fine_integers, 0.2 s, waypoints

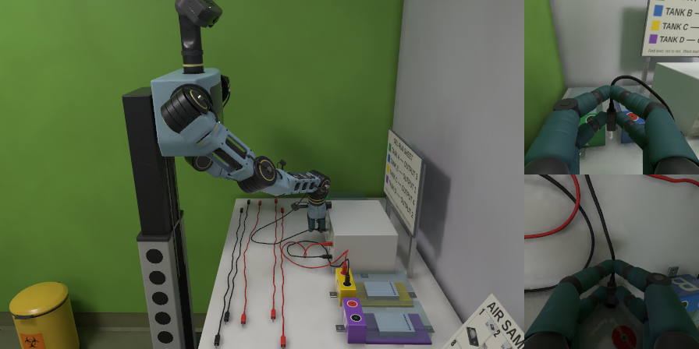R 434 114 49, 1 29 -96, -9 95 29, 0, tips 19 -2 131, 19 7 131, -19 11 131, -19 -11 131. L 418 353 142, 99 -12 -4, -12 -99 2, 0, tips 19 3 130, 19 -6 131, -19 -11 130, -19 11 131. Base. Camera 323 -1250 763, -6 94 -34, 100 5 -2
43444,11398,4930,-1345,30796,4535,0,1885,-213,13067,1857,696,13120,-1857,1059,13083,-1857,-1139,13055,41838,35273,14200,21958,-1172,21088,0,1893,305,12991,1857,-573,13117,-1857,-1097,13037,-1857,1091,13074,0,0,0

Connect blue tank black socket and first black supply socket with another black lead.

43141,11329,5001,-1315,30663,4538,0,1864,3009,10538,1857,-3700,9027,-1857,-3388,9195,-1857,3245,9382,42148,35304,14042,22002,-1169,21042,0,1905,-2747,10704,1857,3869,8842,-1857,3277,9300,-1857,-3365,9184,10,0,-2
